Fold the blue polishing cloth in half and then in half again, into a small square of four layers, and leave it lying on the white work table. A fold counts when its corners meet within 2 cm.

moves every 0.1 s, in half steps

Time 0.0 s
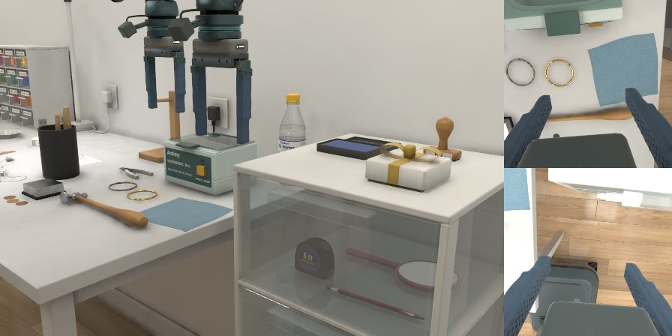C515 R492542442501600500573500432080e475479422 L458542516500600500573500432080e441479497

R498496499 L498496499
R500496496 L500496496500492500500
R501496492 L503496493499480497494
R504496484 L506496485498466495500
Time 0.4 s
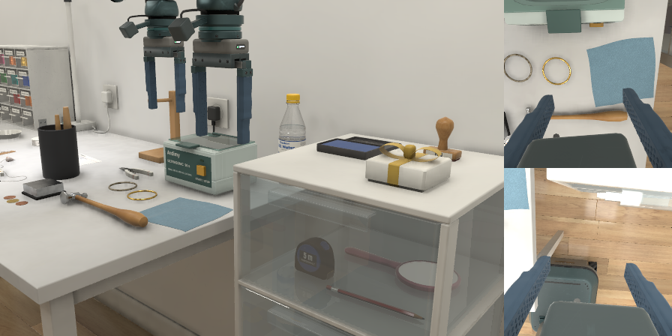C515 R492542441500600500573500432080e475479422 L458542515501600499579499439074e441479497

R506496481 L510496482494452493497
R507496479 L510496480492444494500
R507496479 L510496480492442494496
R509496478 L508494480492442494500
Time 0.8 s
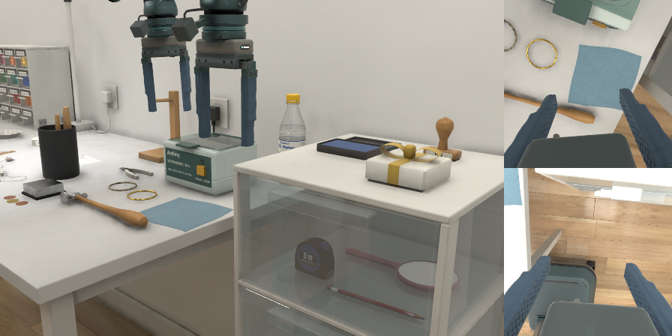C515 R494542437500600500573500432080e476479418 L461542511506600496597493475067e440479496

R509496478 L509494478491442496496
R507496477 L511494479491442496500
R507496477 L511494479489442495496
R507496477 L509494478488442497500
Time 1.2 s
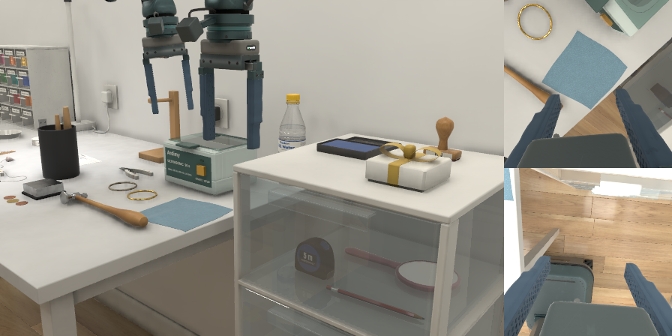C515 R496542432500600500573500432080e477479414 L463542507512599492598490518059e439479494

R507496477 L510492480488442497497
R507496479 L510492480487442499500
R507496479 L511492479486442498496
R507498479 L511492479486442498500
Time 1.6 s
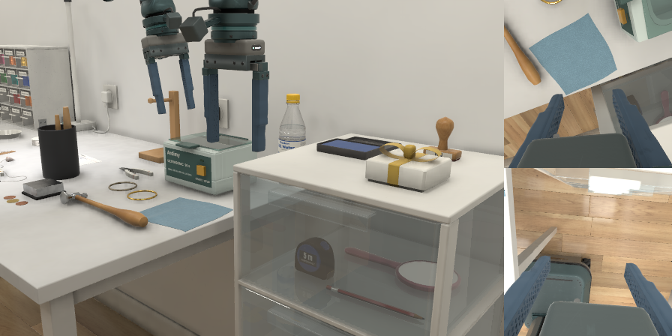C515 R497542428500600500573500432080e479479410 L465541503516598489585492553052e438479492

R507498477 L511492479485442500500
R507496479 L508492482487450501500
R506496485 L506492485489462500500
R502496490 L503494493494478500500
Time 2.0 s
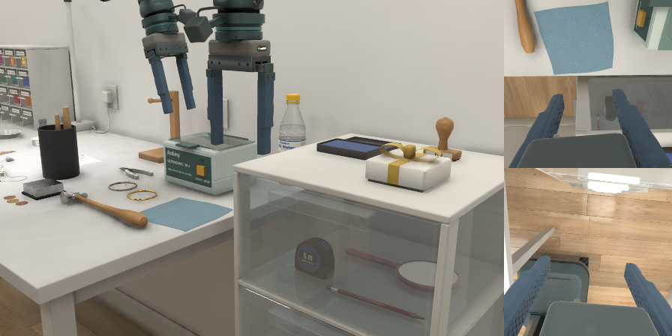C515 R499542424500600500573500432080e480479407 L467540499521597486559499581052e437479490

R500496496 L502496496496490500497
L499496497498498499497
L498496499500500500497
L498496499500500500497
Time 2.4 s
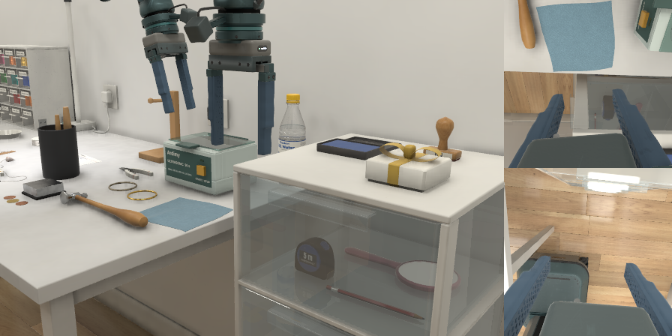C515 R499542424501600500573500432080e480479407 L468540499521597485557500582049e437479490

L498496499500500500497
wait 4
R498498499
R498504499e504506502 L499504497e501506498
R498514499e504518502 L499514497e501518498
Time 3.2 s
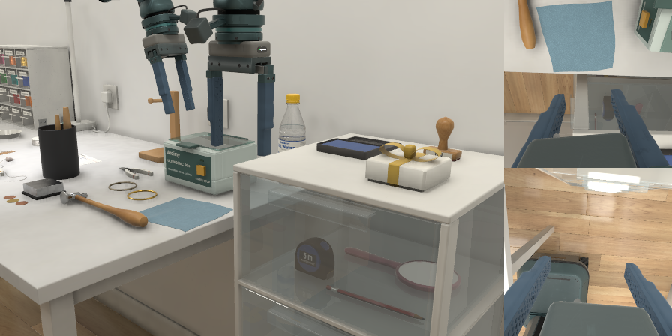C515 R499543424500600500573500432080e480480407 L468541499521597485557500582049e437480490

R499526497e504530502 L498526499e500530500
R499538497e504538502 L498538499e502538501
R498548499e504544502 L498548499e503544499
R500558500e503546503 L501556498e506546496
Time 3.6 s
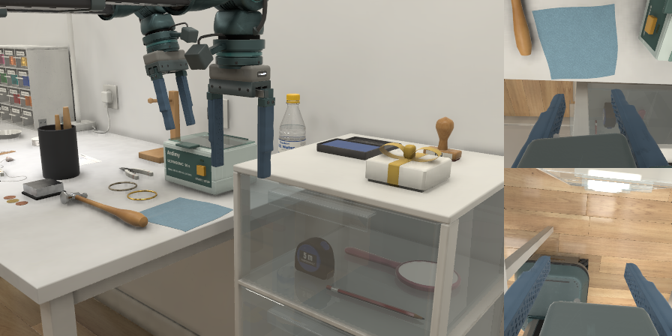C515 R499552424500600500573500432080e480488407 L468550499521597485557500582049e437488490

R500556500e504546502 L501556498e505546498
R499554497e504546502 L498552499e503546499
R498556499e502546501 L498554499e500546500
R498556499e502546501 L498554499e500546500
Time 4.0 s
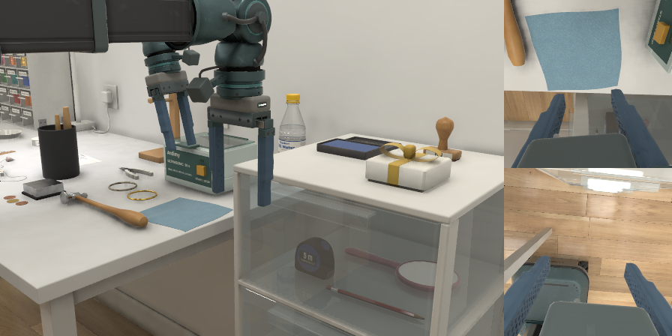C515 R499562424500600500573500432080e480498407 L468560499520597486557500582049e438498490

R498556499e504546502 L499554497e503546499
R499556497e502546501 L498554499e501546498
R498554499e504546502 L498552499e500546500
R498554499e504546502 L498552499e500546500
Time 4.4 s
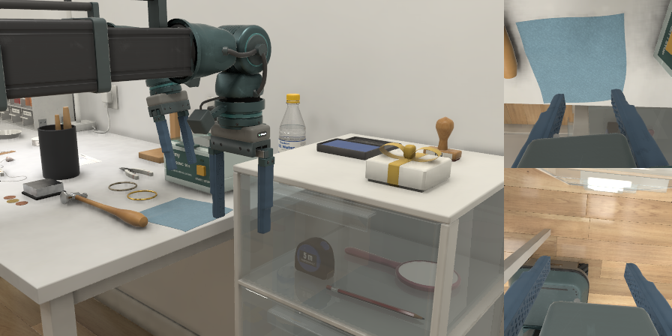C515 R499572424500600500573500432080e480508407 L468570499520597486557500582049e438508490

R498554499e504546502 L498554499e500546500
R499556497e504546502 L498554499e503546499
R500554500e504546502 L500552500e503546499
R500554500e504546502 L501552498e503546499
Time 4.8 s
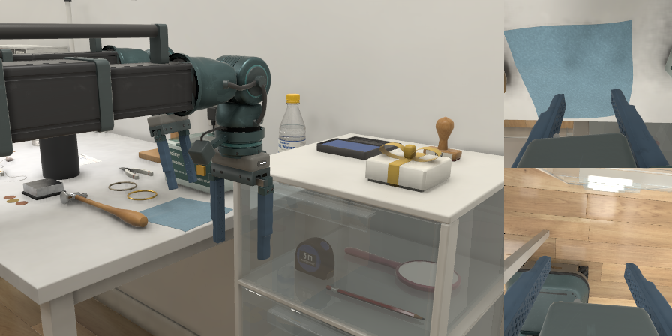C515 R499582424500600500573500432080e480518407 L468580499520597486557500582049e438518490

R498550499e504546502 L499548497e500546500
R499542497e502544501 L498540499e495544502
R498526499e504530502 L498526499e497530503
R498508499
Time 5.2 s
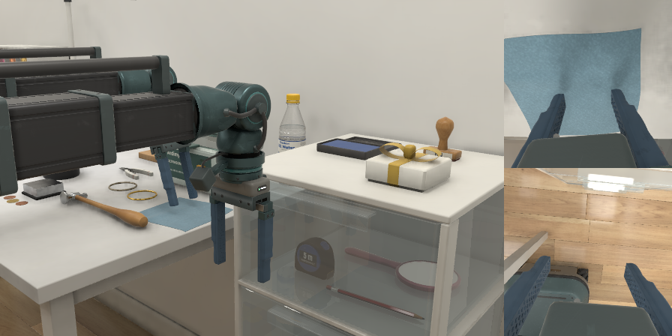C515 R499590424500600500573500432080e480526407 L468588499521597485557500582049e437526491

R498496499
hold
hold
L495502496504500506500
L492506492510500513500
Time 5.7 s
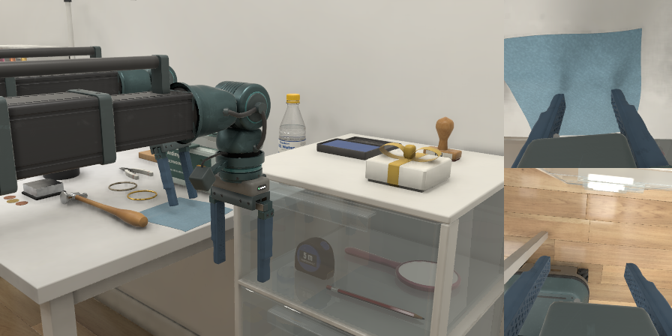C515 R499589424501600500573500432080e480526407 L467588499520597486557500582049e438526490

L492508492516500520500
L494506493518500525500
L497504497517500522500
L498498499513500516500
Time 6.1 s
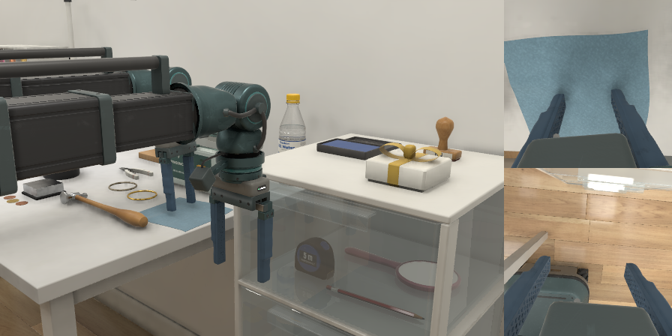C515 R499589424501600500573500432080e480527407 L466589498504600497557500582049e445527483

L498498499507500509500
hold
L498496499
hold
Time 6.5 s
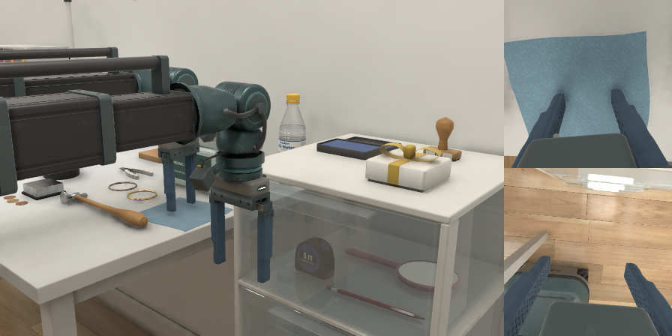C515 R499589424501600500573500432080e480527407 L466589498500600500557500582049e447527481

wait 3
R498498499 L500498500
hold
R498500499 L498500499
R500502500 L499500497
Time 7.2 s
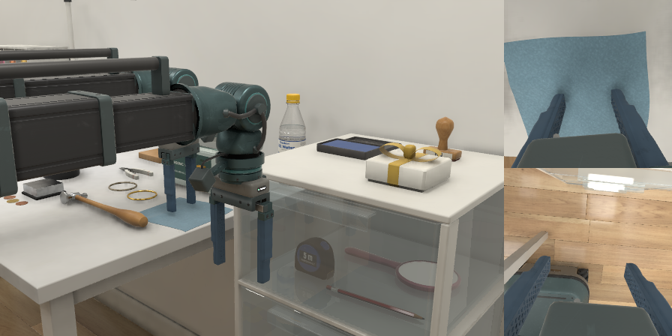C515 R499590424500600500573500432080e480527407 L466590498500600500557500582049e447527481

R500502500 L498502499
R499504497 L498502499
R499504497 L498504499
R498506499 L499504497
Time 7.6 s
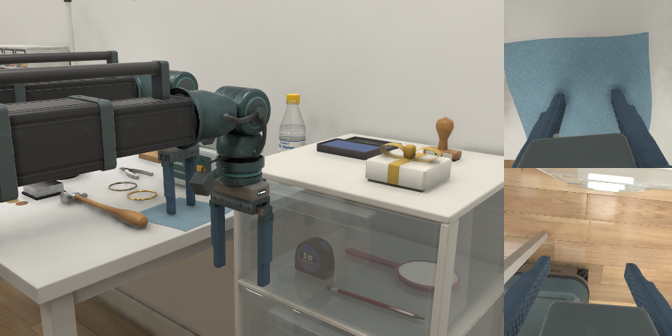C515 R499591424501600500573500432080e480528407 L466591498500600500557500582049e447528481

R500506500 L500506500
R498506499 L500506500
R500496500e500498500 L500496500e499498497
L501496503500500500500
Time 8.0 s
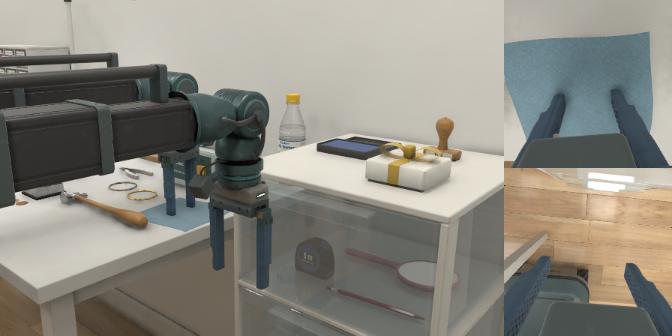C515 R499592424501600500573500432080e480529407 L466592498500600500557500582049e448529482

hold
hold
hold
L495496502500504500500
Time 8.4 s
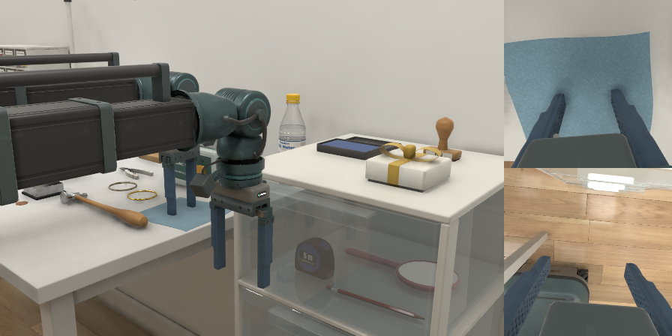C515 R499592424500600500573500432080e480529407 L466592498500600500557500582049e448529482

L493496506500508500500
L489496511500510500500
L486496512500512500500
L486496512500512500500
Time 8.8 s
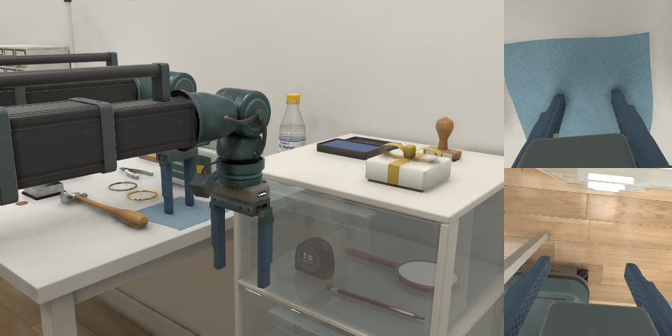C515 R499592424500600500573500432080e480529407 L465592500500600500562500578049e446529483

L489496511500512500500
L493496506
hold
hold
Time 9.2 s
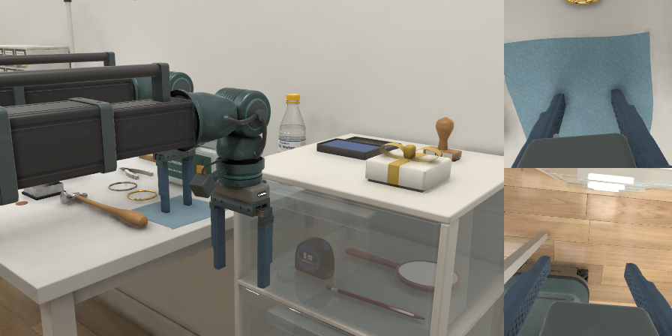C515 R499592424501600500573500432080e480529407 L463592501500600500566500575049e445529485

L498496499505500504500
L498496499511500511500
L498494499516502518500
L500490500521500522497
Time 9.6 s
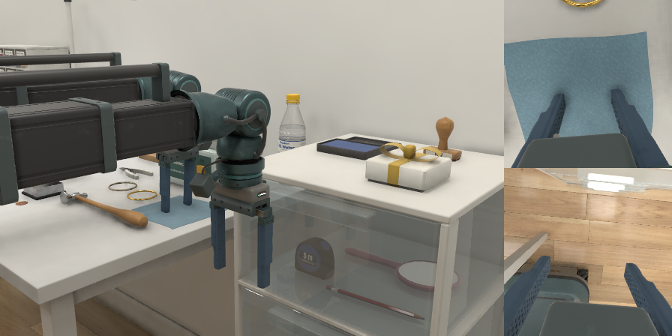C515 R499592424501600500573500432080e480529407 L463591501491599508567500574049e449529481

L507486505522500524500
L514482512520500524491
L523484523515500517500
L532488528509498510487
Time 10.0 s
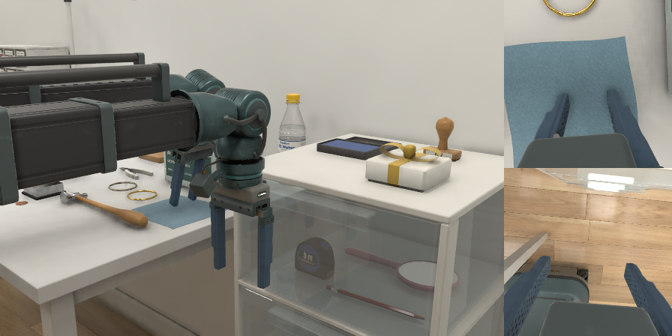C515 R499592424501600500573500432080e480529407 L467589505477595520566500575033e460529477

L537492531
L537496531500500500496
L529498525499500497500
L520500519498500495500
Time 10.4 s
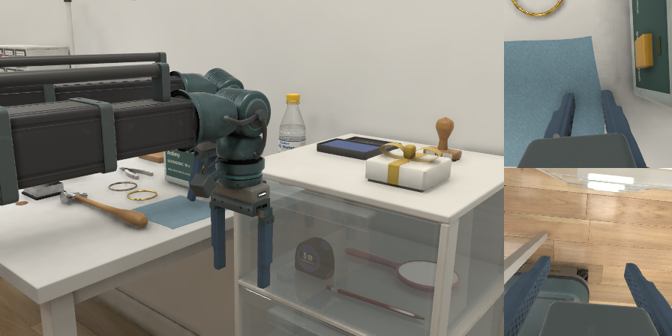C515 R499592424500600500573500432080e480529407 L474589511477595520566500575028e468529483

L511500509
hold
L498496499
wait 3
L498500499495500496500
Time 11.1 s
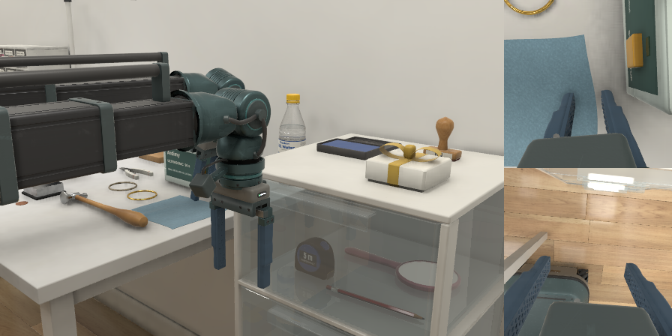C515 R499592424500600500573500432080e480529407 L475589512478596520566500575028e469529484

L499504502491500490500
L499506502486500486500
L499506502484500482500
L500506500482500480500
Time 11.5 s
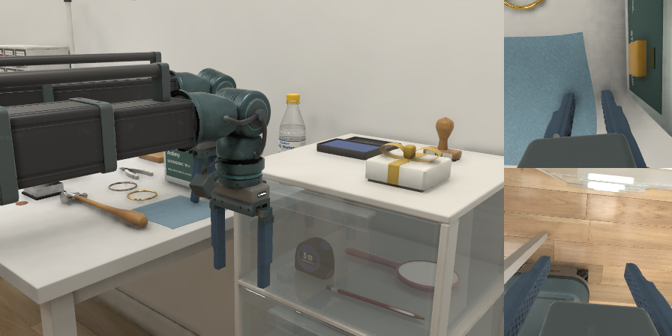C515 R499592424500600500573500432080e480529407 L475591512487599511566500575028e464529489

L498502499482500480500
L499500497485500483500
L498498499490500487500
L500498500494500493500
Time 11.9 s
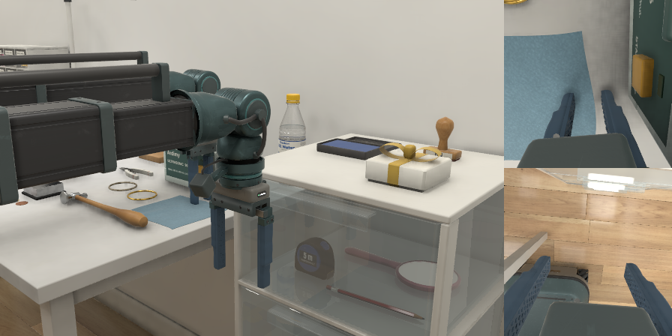C515 R499592424501600500573500432080e480529407 L475592512499600501566500575028e457529495

hold
hold
L498496499
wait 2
R498498499 L498498499
hold
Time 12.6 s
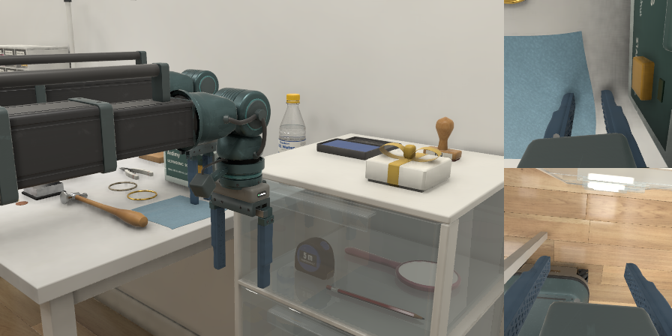C515 R499592424501600500573500432080e480529407 L475592512500600500566500575028e457529496

hold
R500498500
hold
hold
L500498500501500498472
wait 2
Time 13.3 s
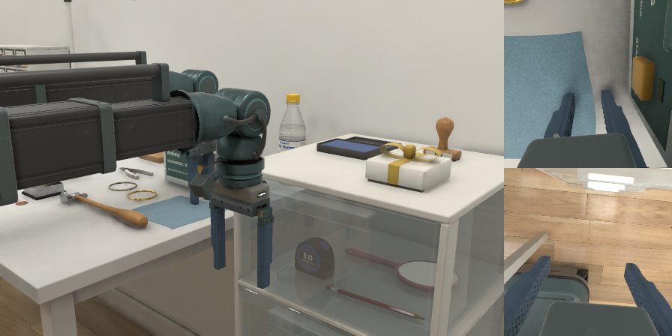C515 R499592424501600500573500432080e480529407 L475592512500600499566500575027e457529496

hold
hold
hold
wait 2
L500498500506500496500
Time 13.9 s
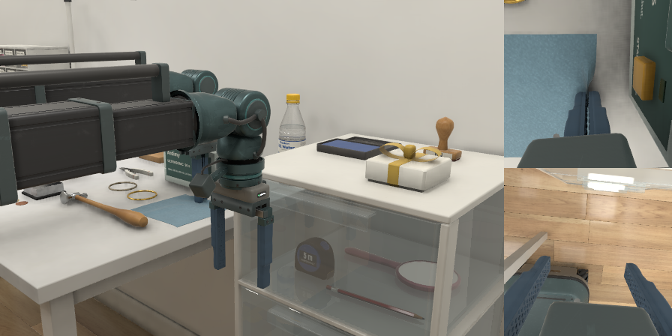C515 R499592424501600500573500432080e480529407 L475592512500600499566500575002e457529496

L500496500512500492500
L500494500519500486500
L501492503521500481500
L501490503520500482500
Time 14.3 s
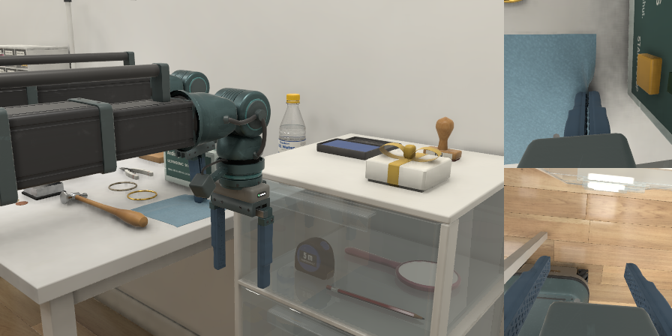C515 R499592424500600500573500432080e480529407 L475591512509599510565487574002e451529489

L501488503516500487500
L502490501509500493500
hold
hold
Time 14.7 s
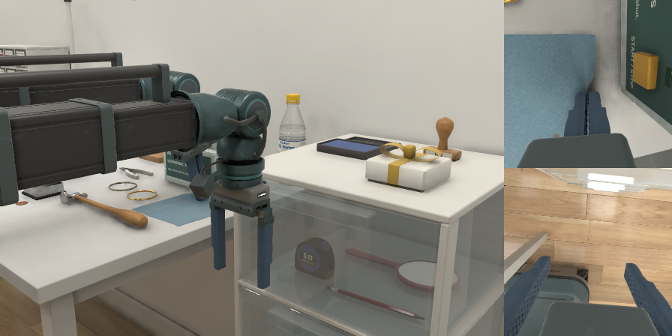C515 R499592424501600500573500432080e480529407 L476590513515597517564477573002e448529485

hold
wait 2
L497492497505500493500
L493488495511500489500
L489480491517502481500
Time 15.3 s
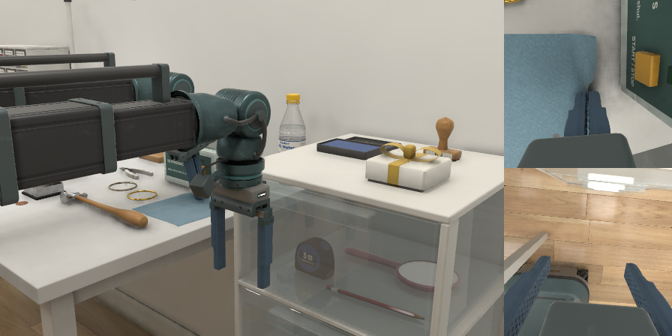C515 R499592424501600500573500432080e480529407 L475589512519596522563471572002e445529483

L488474486523502477500
L482468482525500476500
L478464480524500478500
L475466477521500481500
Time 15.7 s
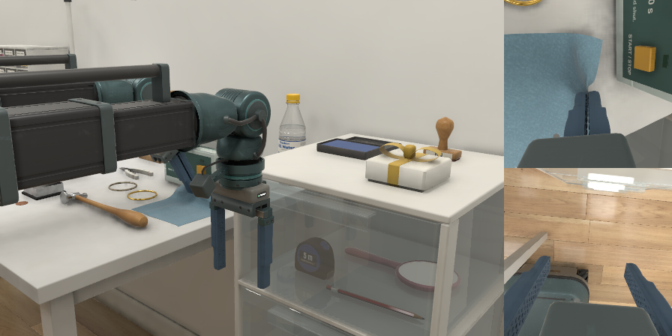C515 R499592424500600500573500432080e480529407 L471583509535586537557449565002e433529470

L474468474518502484500
L470476472514502488500
L467482471509502493500
L466488468
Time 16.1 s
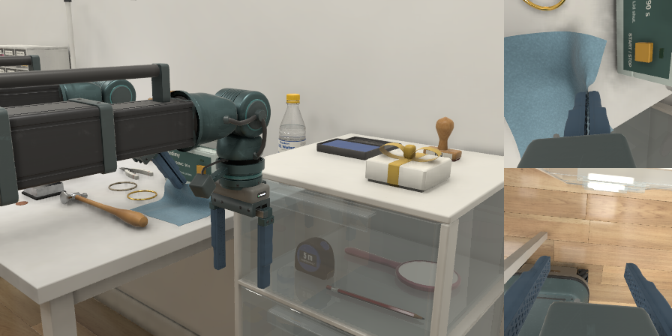C515 R499592424500600500573500432080e480529407 L465579503541580544554440559002e422529460

L464494466
L464506466496500505500
L466516466489500511500
L469526470482502516500
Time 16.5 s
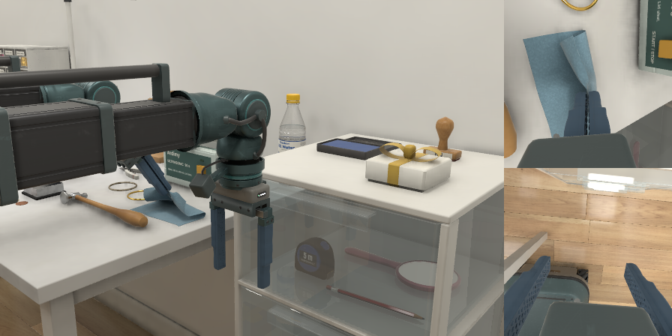C515 R499592424500600500573500432080e480529407 L458582496537584540557445562002e416529454

L473528476479502519500
L483524484482500518500
L489516489486500514500
L494508493492500508500
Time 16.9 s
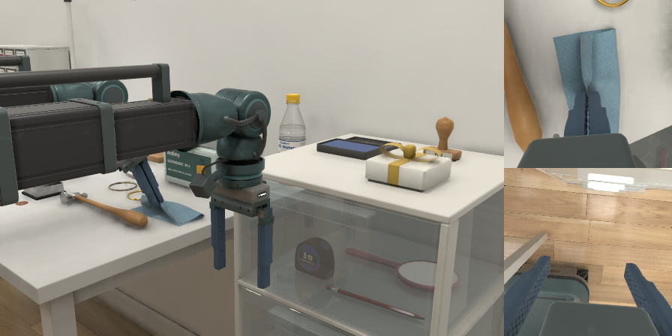C515 R499592424500600500573500432080e480529407 L455586493528592529562460567002e419529458

hold
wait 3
L500496500500500500526
hold
hold
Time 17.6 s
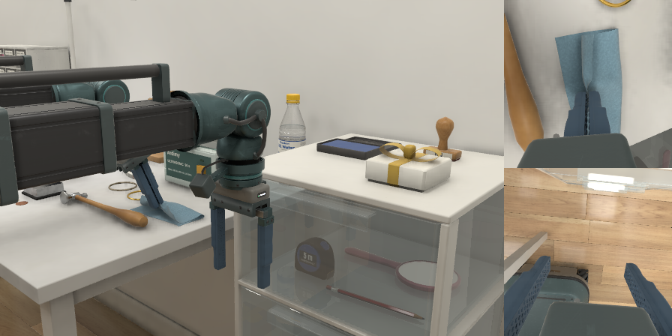C515 R499592424500600500573500432080e480529407 L455587493527592529563461567004e419529458

hold
hold
hold
L501496498502506501500
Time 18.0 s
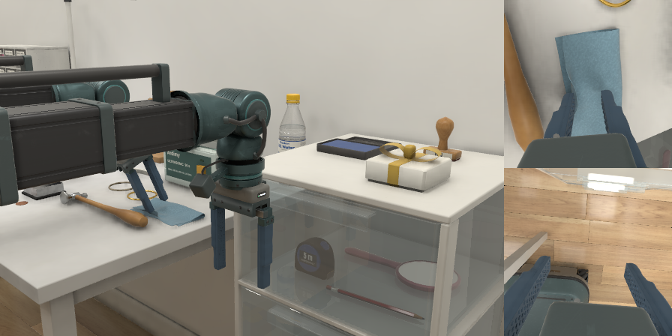C515 R499592424501600500573500432080e480529407 L455587493527592529563461567028e420529458

L507494499507516503500
L514490497516530504500
L519486495523544507500
L523486492526552511500
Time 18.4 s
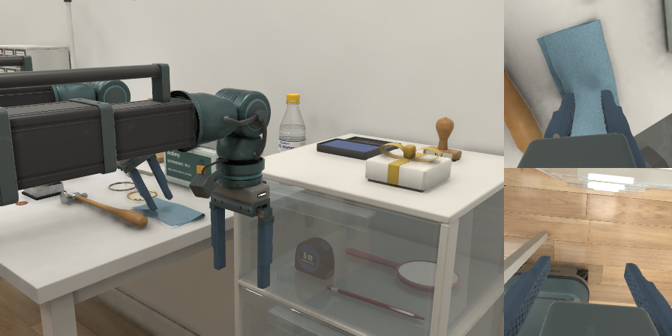C515 R499592424501600500573500432080e480529407 L458585492530590532576457549028e420529456

L525488491526554515500
L525490491525556517500
L524492490523556518500
L521496491520554519500
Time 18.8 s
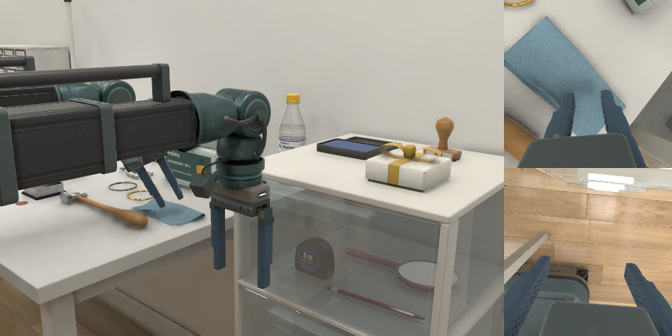C515 R499592424501600500573500432080e480529407 L463584491533588535592462507028e423529453

L522496490521554522500
L522498488521554522500
L521498487519554523500
L520500489516554524500
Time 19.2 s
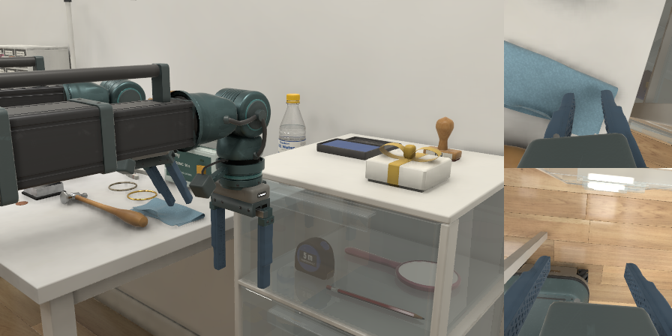C515 R499592424501600500573500432080e480529407 L467584489533588535593477471028e428529452

L519502486516554524500
L516502487513548521500
L513502490510538517500
L507500494506524511500
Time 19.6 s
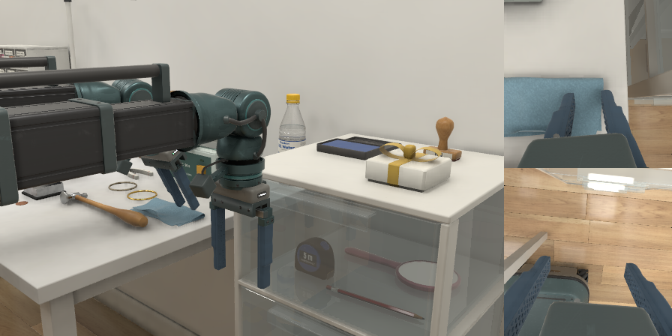C515 R499592424501600500573500432080e480529407 L472585486531589533576497435028e432529451

L502500496502510505500
hold
L500496500500500500500
hold
L499500497499500502500
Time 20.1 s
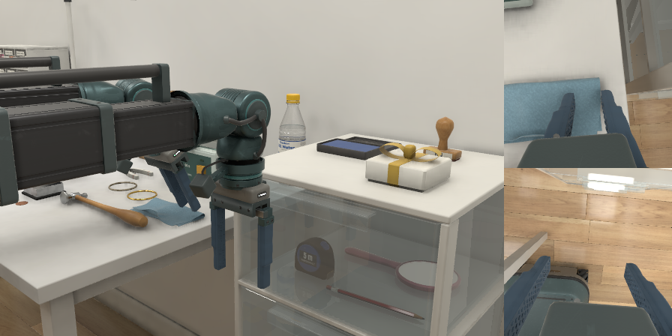C515 R499592424500600500573500432080e480529407 L472585486530590532573500432028e433529452

L498506495493502506500
L500512494488502512500
L501516492483502519500
L501518492480502522500
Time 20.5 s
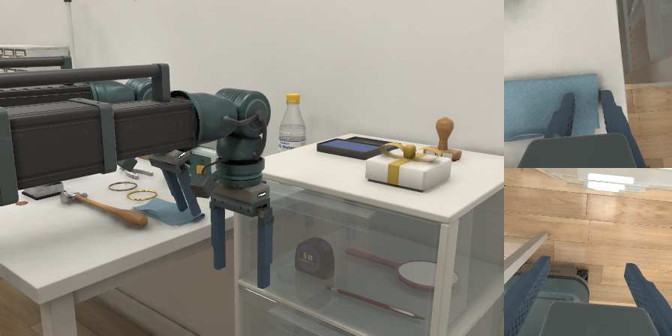C515 R499592424501600500573500432080e480529407 L472588485522594525572501431028e438529455

L498516495479500524500
L497512497479500524500
L499508497477500523500
L500504500481500520500
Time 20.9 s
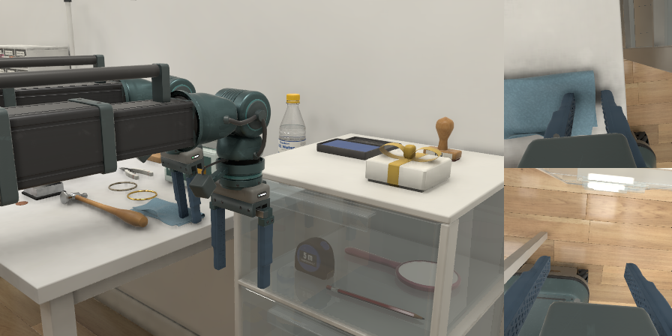C515 R499592424501600500573500432080e480529407 L472591484506599510572502430028e448529464

L497500501485500515500
L498498499492500510500
hold
hold
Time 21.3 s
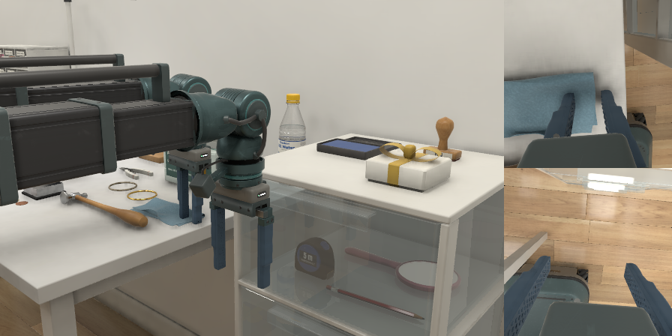C515 R499592424501600500573500432080e480529407 L472592484498600503572503430028e454529468

hold
hold
R498500499 L500500500
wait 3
L498500499500500500494
L498500499500500500489
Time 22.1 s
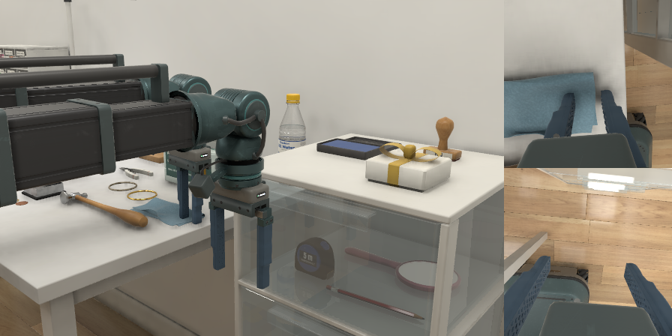C515 R499592424501600500573500432080e480529407 L472592484498600502572503430028e454529468

hold
L500500500502500501485
hold
hold
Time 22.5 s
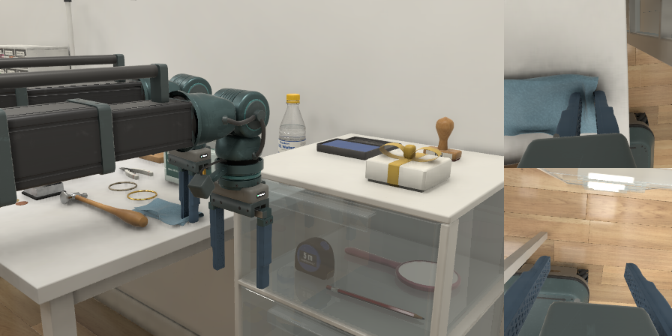C515 R499592424501600500573500432080e480529407 L472592484497600503572505430013e454529468

L503500499
L503500499500500500493
L503500499500500500493
L500500500
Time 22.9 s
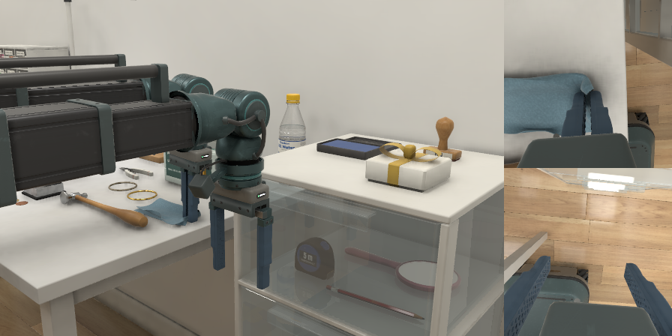C515 R499592424501600500573500432080e480529407 L472592484496600504571505430005e455529468

hold
L500500500500500500500
hold
hold
L499500502496500494500
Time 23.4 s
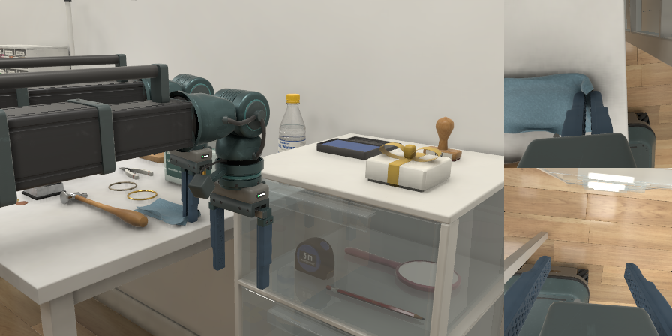C515 R499592424501600500573500432080e480529407 L472592484496600504571506430005e455529468

L498500504490500487500
L496500505482500480500
L492496508478500476500
L492492510474500474500
